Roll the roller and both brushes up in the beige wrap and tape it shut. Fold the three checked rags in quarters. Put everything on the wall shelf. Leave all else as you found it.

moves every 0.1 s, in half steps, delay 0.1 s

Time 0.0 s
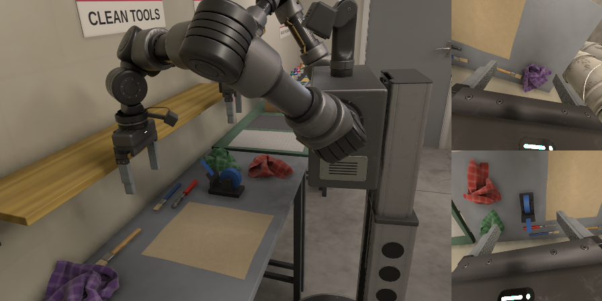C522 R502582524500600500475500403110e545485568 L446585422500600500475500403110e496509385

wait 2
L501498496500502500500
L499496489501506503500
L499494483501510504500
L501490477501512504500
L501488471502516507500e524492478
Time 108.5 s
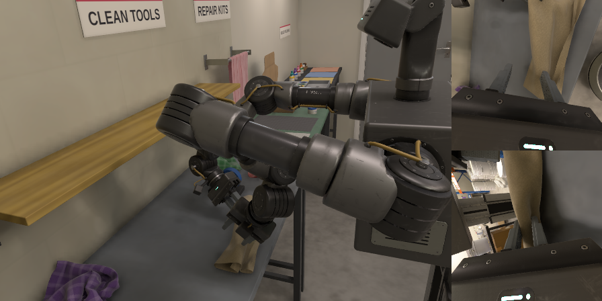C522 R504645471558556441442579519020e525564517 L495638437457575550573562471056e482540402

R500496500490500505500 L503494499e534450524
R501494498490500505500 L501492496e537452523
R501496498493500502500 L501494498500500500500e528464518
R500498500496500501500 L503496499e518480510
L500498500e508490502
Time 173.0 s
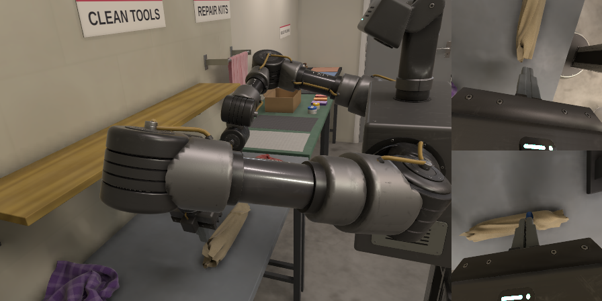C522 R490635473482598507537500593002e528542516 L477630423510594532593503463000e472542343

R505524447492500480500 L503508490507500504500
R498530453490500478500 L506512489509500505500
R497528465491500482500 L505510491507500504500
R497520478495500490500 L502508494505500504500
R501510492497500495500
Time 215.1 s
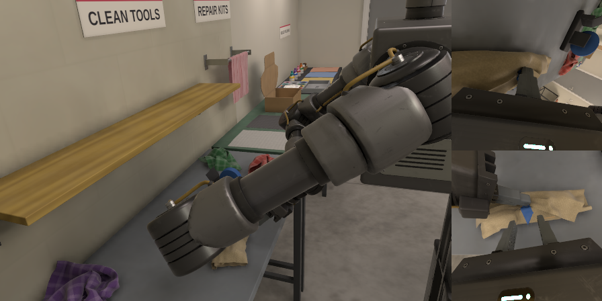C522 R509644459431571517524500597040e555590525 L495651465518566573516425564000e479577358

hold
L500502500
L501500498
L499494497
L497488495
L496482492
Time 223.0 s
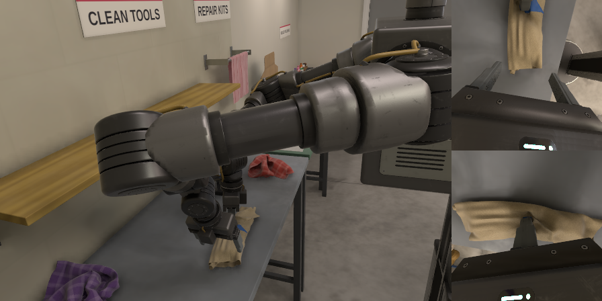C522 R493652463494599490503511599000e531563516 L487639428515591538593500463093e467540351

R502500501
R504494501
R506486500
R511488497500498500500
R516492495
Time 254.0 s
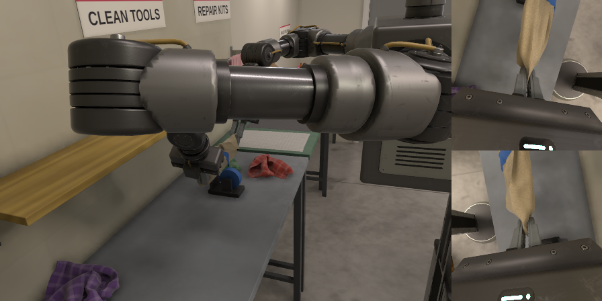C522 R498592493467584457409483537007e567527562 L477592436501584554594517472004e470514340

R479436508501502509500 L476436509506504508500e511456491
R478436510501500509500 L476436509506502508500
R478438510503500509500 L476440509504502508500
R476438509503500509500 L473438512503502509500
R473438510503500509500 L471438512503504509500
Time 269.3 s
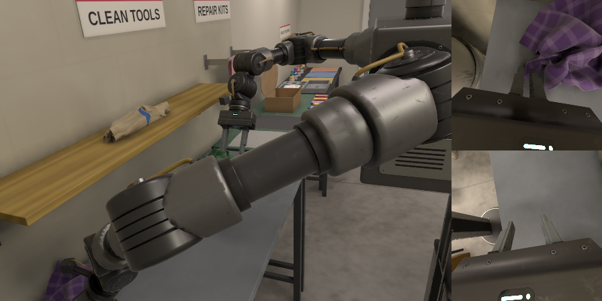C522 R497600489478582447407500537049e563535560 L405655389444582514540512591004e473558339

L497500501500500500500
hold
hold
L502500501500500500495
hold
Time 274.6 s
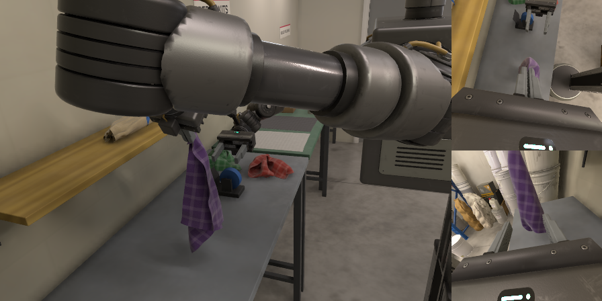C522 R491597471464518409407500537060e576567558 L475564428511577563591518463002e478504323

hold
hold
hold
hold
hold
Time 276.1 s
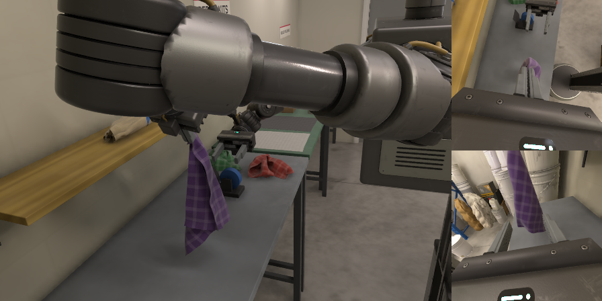C522 R491597471464518409407500537060e576567558 L475564428510577563591517463002e478504323

hold
hold
hold
hold
hold
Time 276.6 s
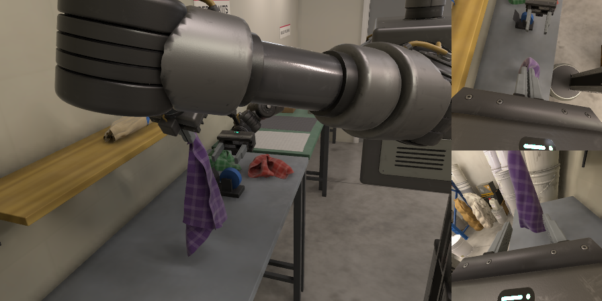C522 R491597471464518409407500537060e576567558 L475564428510577563591517463002e478504323

hold
hold
hold
hold
hold
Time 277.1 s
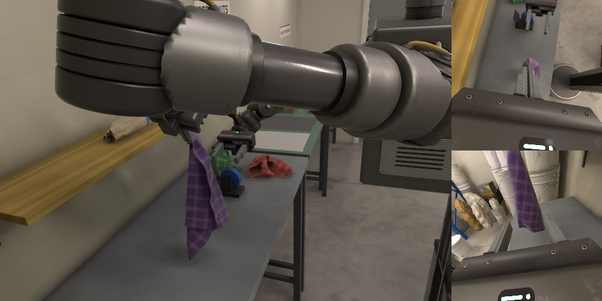C522 R491597471464518409407500537060e576567558 L475564428510577563591517463002e478504323

hold
hold
hold
hold
hold
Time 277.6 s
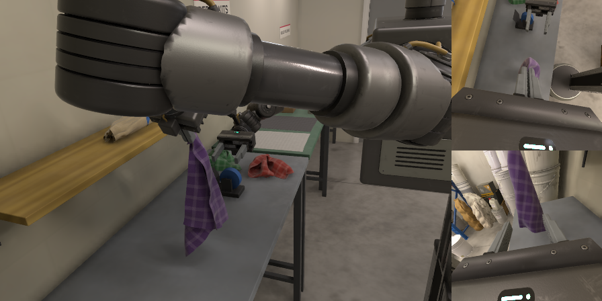C522 R491597471464518409407500537060e576567558 L475564428510577563591517463002e478504323

hold
hold
hold
hold
hold
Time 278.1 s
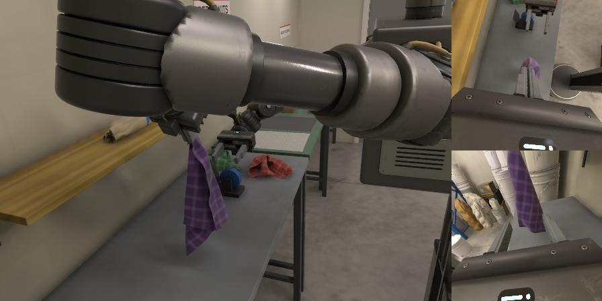C522 R491597471464518409407500537060e576567558 L475564428510577563591517463002e478504323

hold
hold
hold
hold
hold
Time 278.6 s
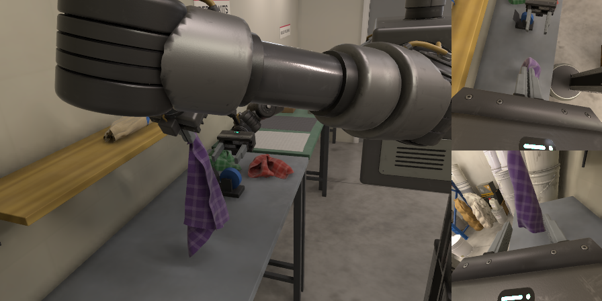C522 R491597471464518409407500537060e576567558 L475564428510577563591517463002e478504323

hold
hold
hold
hold
hold
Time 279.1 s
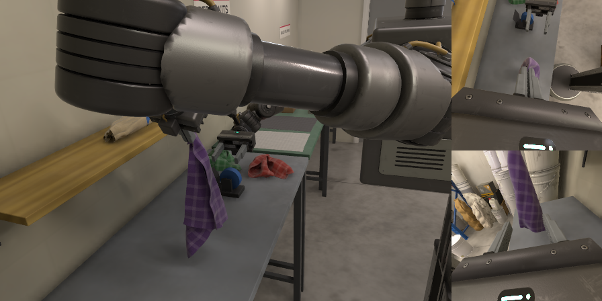C522 R491597471464518409407500537060e576567558 L475564428510577563591517463002e478504323

hold
hold
hold
hold
hold
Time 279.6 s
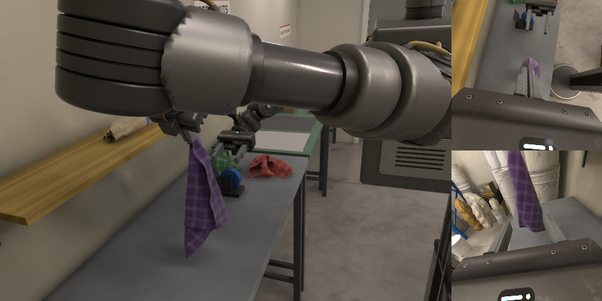C522 R491597471464518409407500537060e576567558 L475564428510577563591517463002e478504323

hold
hold
hold
hold
hold
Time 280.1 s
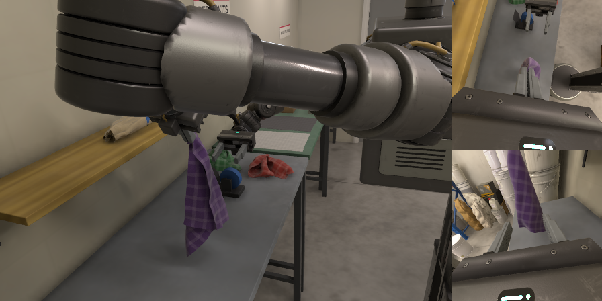C522 R491597471464518409407500537060e576567558 L475564428510577563591517463002e478504323

hold
hold
hold
hold
hold
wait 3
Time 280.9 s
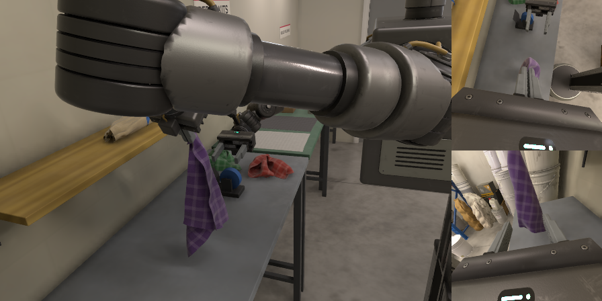C522 R491597471464518409407500537060e576567558 L475564428510577563591517463002e478504323

hold
hold
hold
hold
R501500498498502499500 L500498500499496497500
R501502496497504501500 L500498500497490495500
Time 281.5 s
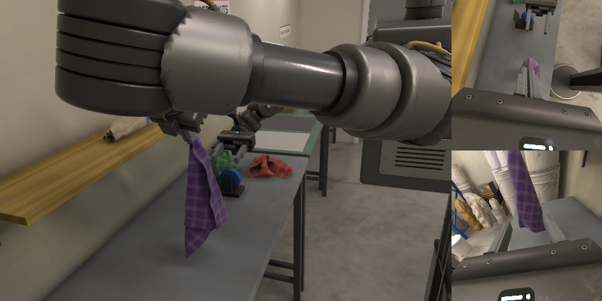C522 R491597471463517409407500538060e576567558 L475564428510577562592517464002e478504323

R501504492497506501500 L500496500497482491500
R501504490497508501500 L502494501497478489500
R502506488497508501500 L502494501498474487500
R501504490497510501500 L501494498496474486500
R501506490497510501500 L501494498496474486500
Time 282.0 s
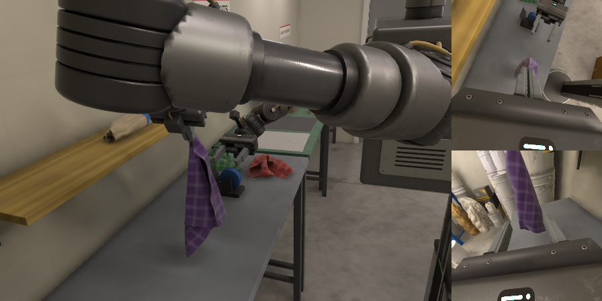C522 R492599468456515411410500544060e578571558 L475562428506578562599505484002e478503323

R501506490497508501500 L500494500496474486500
R501506490497508501500 L502494501496474486500
R501504490497508503497 L500494500496472486500
R502506488497508501500 L501494498496472486500e503486505
R502506488497510501500 L503494499496474486500
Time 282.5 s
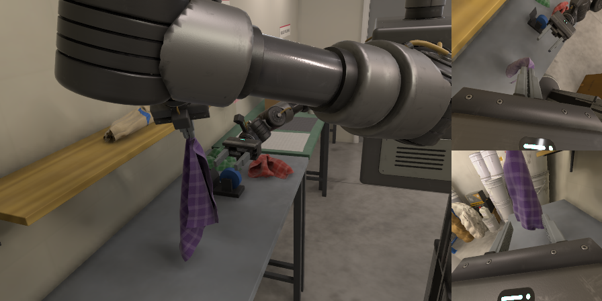C522 R492600465449512415414500551057e581575556 L475561428501580560599492509002e478501324

R501506490497510501500 L502494501498474487500
R501506490497508501500 L500494500498474487500
R501506490497508501500 L501494498498474487500
R501506490497508501500 L501496498498472487500
R501504490497508503500 L500496500500472487500
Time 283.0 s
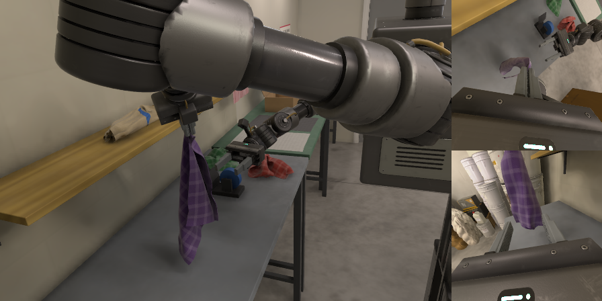C522 R492602462443510419418500558057e583580554 L475560428496581558592480534002e478499326

R501504490497508503500 L502494501500474487500
R501506490497508501500 L502494501501474485500e503488503
R499506491499508502500 L500494500501472485500
R499506491499508502500 L501494498500472487500
R499506489497508501497 L501496498500474487500
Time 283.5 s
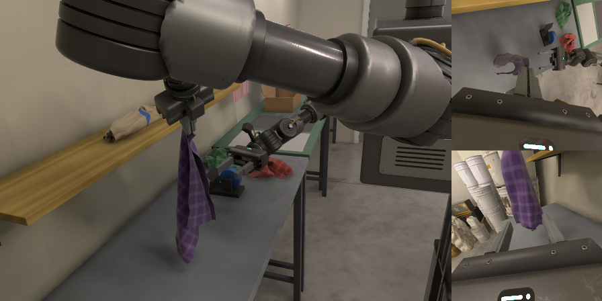C522 R492604460436507423423500564057e585584552 L475558428492582557577469556002e479496327

R502506488497508501497 L502496501502474488500
R499504489497508501500 L500496500502472488500
R499506491497508501500 L501494498500472487500
R499506491499510502500 L501494498500474487500
R499508489499510502500 L500496500502474488500
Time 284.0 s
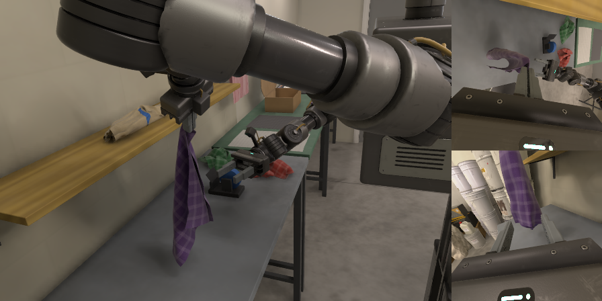C522 R492605457430505428428500570054e586589548 L475557428487583555556460572002e479494328

R497506489497508503500 L502496501502472486500
R497508489497508501500 L503496499502472486500
R499508489499508502500 L501496498502474488500e504486506
R499506489499508502500e501516485 L500496500502474488500
R499508489497510501500e501516484 L500496500502472486500
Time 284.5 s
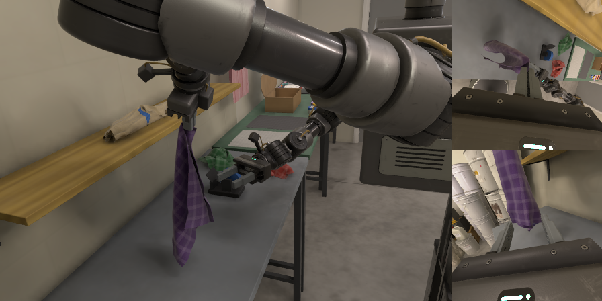C522 R491607454425503434434500575054e587594544 L475556428484583553531453583002e480492330

R497508489497510503500e502520482 L500494500504472487500
R497508489499508502497e504522480 L500496500504474487500
R499506489499508502500e507522479 L501496498504474487500
R499506489497510501500e507520479 L501496498504474487500
R499508489497510501500 L502496501504474487500
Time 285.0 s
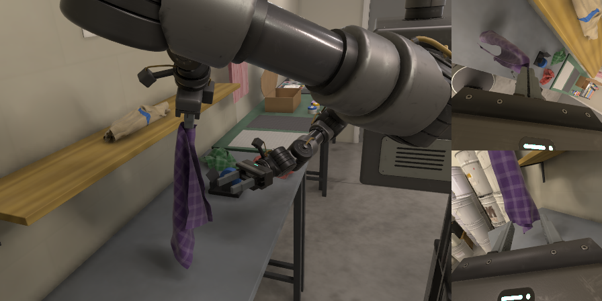C522 R491609451420500441441500580051e589600539 L475555427481583552503448585002e480490331

R497508489499508504500 L502496501504474487500
R497508491499508504500 L500498500502472486500
R497508489497510501500 L500498500502472486500
R499508489497510501500 L500496500504474487500
R499506489499508502500 L501496498504474489500
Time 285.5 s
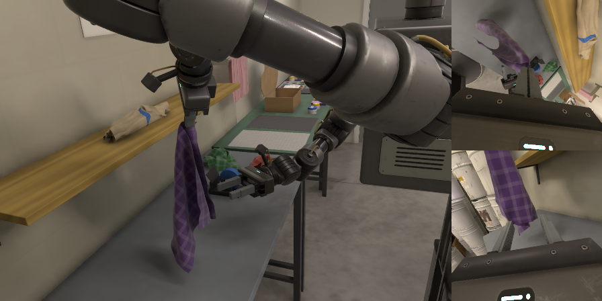C522 R490612448415497448447501585051e590606532 L475554428479584550475446580002e480489333

R499504491499506502500 L501496498503480490500
R499504496499504502500 L500498500502488494500
L500500500501494496500
R500500500
hold
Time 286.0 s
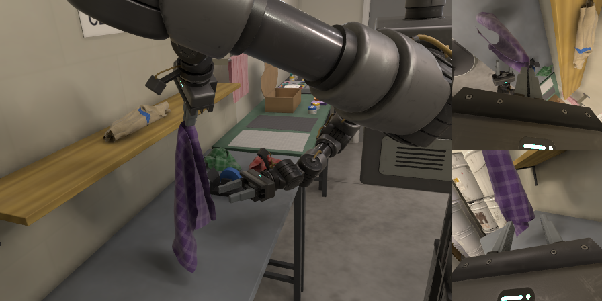C522 R490612447413496450450500587051e590608529 L475554427478584549464446576002e480488333

hold
hold
hold
hold
hold
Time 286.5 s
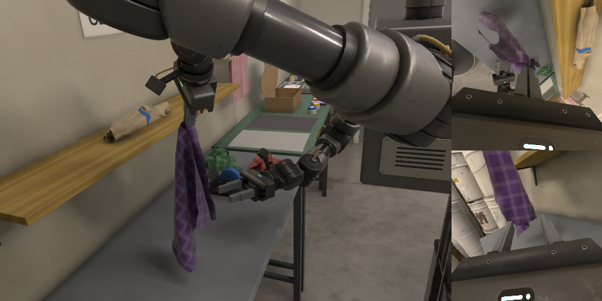C522 R490612447413496450450500587051e591608529 L475554427478584549464446576002e480488333

hold
hold
hold
hold
hold
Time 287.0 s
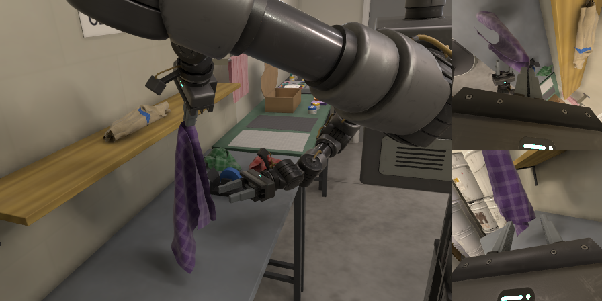C522 R490612447413496450450500587051e591608529 L475554427478584549464446576002e480488333

hold
hold
hold
hold
hold
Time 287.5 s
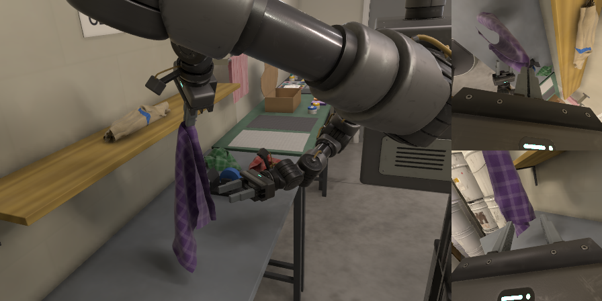C522 R490612447413496450450500587051e591608529 L475554427478584549464446576002e480488333

hold
hold
R501500498 L498500499500494500500
R501500498501502498500 L496500499500488500500
R501502498 L494502498498480499500
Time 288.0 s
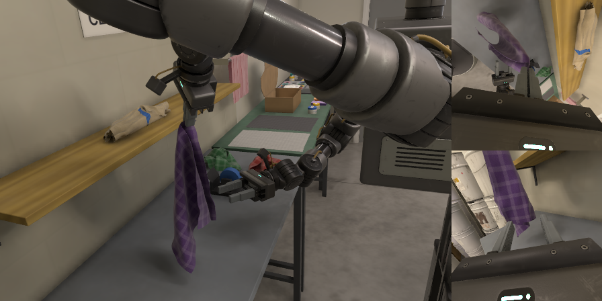C522 R490612447413497451451500587051e591608529 L475554427476584548461446575002e480487334

R499502497501502498500 L490502497498472499500e506474525
R499502496501502498500 L489502496498468499500
R501500496501502498500 L490502497499470497500
R501502496501504498500 L489504494499470497500
R499502496 L487504494498468499500
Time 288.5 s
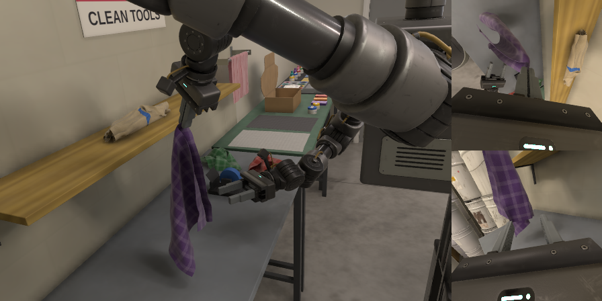C522 R490613446412498453453501588051e591609527 L472555426465585539441448562002e482482342

R499502496501502498500 L489504494496468499500
R499502497501502498500 L490502497497470497500
R501500498501502498500 L490502497499470497500
R499500496503502499500 L489502494498470499500e516470535
R499502496503504499500 L489504494498470499500e524462537
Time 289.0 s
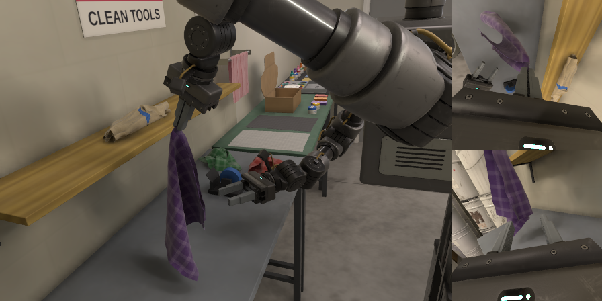C522 R490613445411500454454500589051e590610526 L469556425457587526425450543002e484476351

R499502496501504498500 L489502494499468497500e518472535
R499502496501502496500 L491502495499468497500e510482535
R499502496501502496500 L489502496499470497500e514480534
R498504493501502498500 L489504496499470497500e519476533
R498504493501502498500 L489504494501468498500e517482533
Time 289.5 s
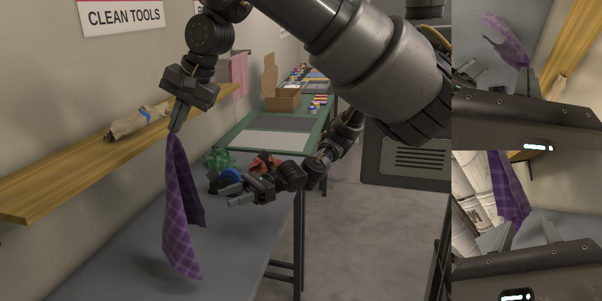C522 R489614443410503457457501590051e590611524 L466557424454588512414452520002e488470361

R498502493501502498500 L491502495501470498500e509490530
R498502493501504498500 L491502495499470497500e505496529
R497502491 L489504494499470497500e513490532
R495502490503502499500 L489504494501470498500e519484532
R495502490501502498500 L489502496501468498500e513488530
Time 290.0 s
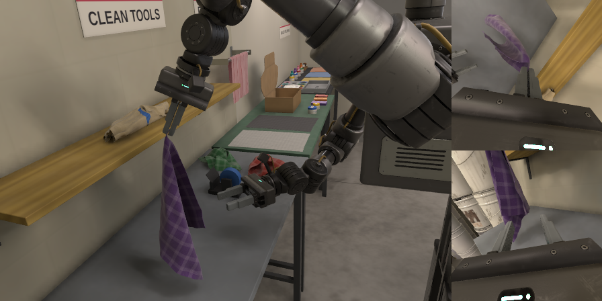C522 R488615441409505459459500591051e589612520 L463558422454589499411454495002e491467370

R495502490501502498500 L490502497501470498500e504500527
R495502490501504498500 L489504494501470498500e501506523
R494502487501504498497 L489504494501470498500
R494502487501502498500 L489504494501470496500
R493502489501502498500 L489502494501468496500e506498525
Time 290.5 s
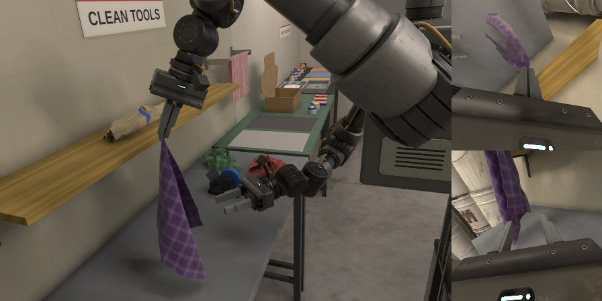C522 R487616438408506461461501592049e588614516 L460558421458590487415456470002e492468376

R493502489501502498500 L489502494501468498500e514492528
R495502488501502498500 L490502497501470498500e509498524
R495502488501504496500 L490502497503470499500e500506519
R494502487 L489504494503470499500
R492504487501502498500 L489504494501470498500
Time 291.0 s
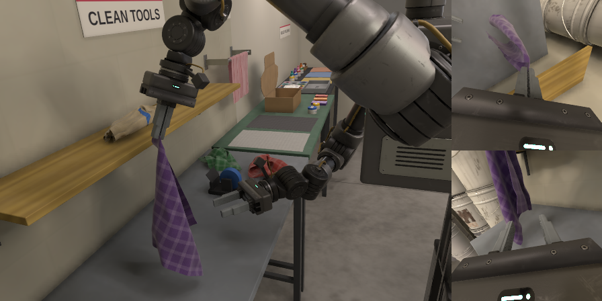C522 R485616435407509464464501593048e586615512 L457559420466591477427459446002e493468382

R494504487503502499500 L489504494501470498500
R495502488501502498500 L490502497501470498500
R495502488501502498500 L491502495501470498500e503506518
R494502492501502498500 L492502498503478499500e509498518
R497500495 L496500499503486499500e509496511
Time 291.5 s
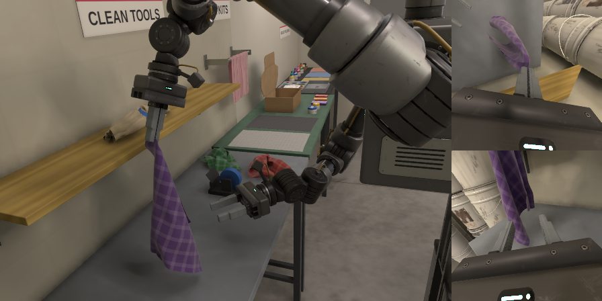C522 R483617432407511465465500594048e585616507 L455560418475592470443461428002e493471387

R499500496500502500500 L499500497500492500500
L500500500
hold
hold
hold
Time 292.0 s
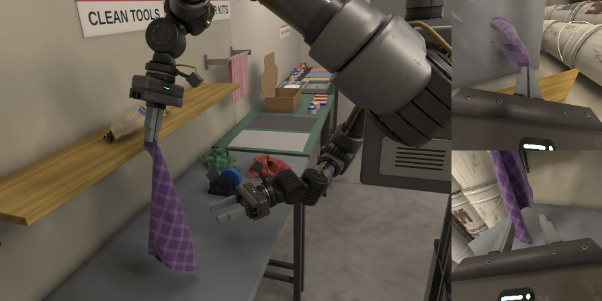C522 R483617431406511466466500594048e585617506 L454560418476592469445461426002e493471388

hold
hold
hold
hold
hold
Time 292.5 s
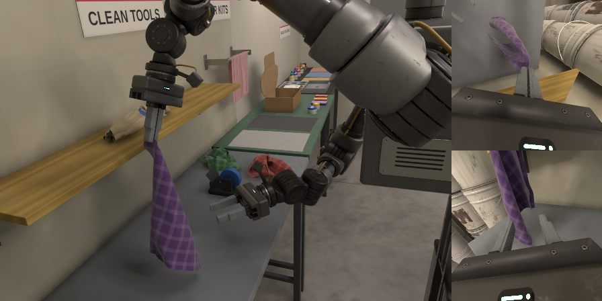C522 R483617431406511466466500594048e585617506 L454560418476592469445461426002e493471388

hold
hold
hold
hold
hold
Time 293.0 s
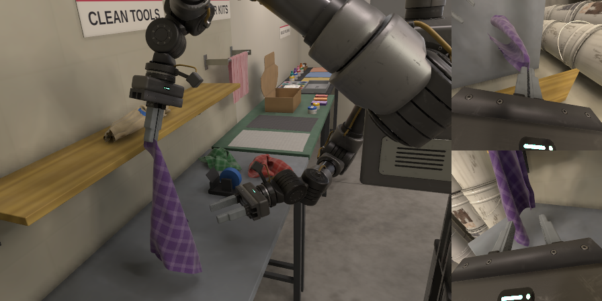C522 R483617431406511466466500594048e585617506 L454560418476592469445461426002e493471388

hold
hold
hold
hold
hold
hold
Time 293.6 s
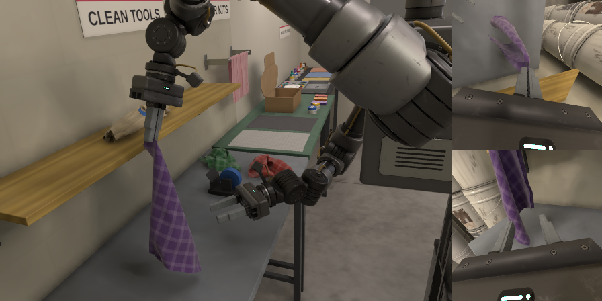C522 R483617431406511466466500594048e585617506 L454560418476592469445461426002e493471388

hold
hold
hold
hold
hold
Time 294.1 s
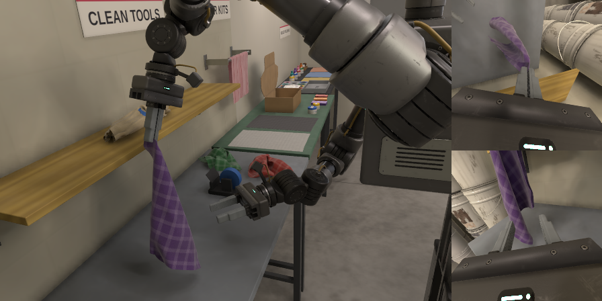C522 R483617431406511466466500594048e585617506 L454560418476592469445461426002e493471388

R494498500
R487498500500498500496
R477500501
R466500500500496500494
R463498498
R463500498502496501500
